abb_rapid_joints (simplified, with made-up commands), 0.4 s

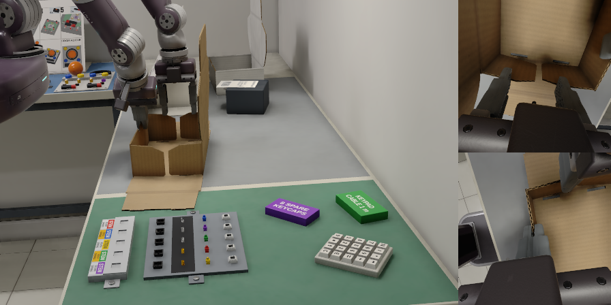R joints -25 7 70 72 51 30 -110, 377 57 76, 0 43 -90, 100 0 0, 2. L joints -10 25 38 83 0 32 -82, 461 121 87, 2 0 -100, -100 2 -2, 62. Torso joints 709. Base. Camera 644 -1332 513, -4 94 -35, 100 3 -4
T_ROB_R: MoveAbsJ [-25.3,6.9,70.3,71.5,51.4,29.9,-109.6], v10, fine, tool0;
T_ROB_R: g_MoveTo 2.3;
T_ROB_L: MoveAbsJ [-9.6,25.1,38.1,83.3,0.2,32.3,-81.8], v10, fine, tool0;
T_ROB_L: g_MoveTo 62.1;
Set_torso [708.8];
Set_base [0.0,0.0,0.0];

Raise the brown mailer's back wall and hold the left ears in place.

T_ROB_R: MoveAbsJ [-25.6,7.6,70.0,71.4,51.3,29.2,-108.5], v10, fine, tool0;
T_ROB_R: g_MoveTo 26.3;
T_ROB_L: MoveAbsJ [-9.5,26.1,38.1,82.9,0.6,33.1,-82.2], v20, fine, tool0;
T_ROB_L: g_MoveTo 62.5;
Set_base [0.1,0.0,0.0];
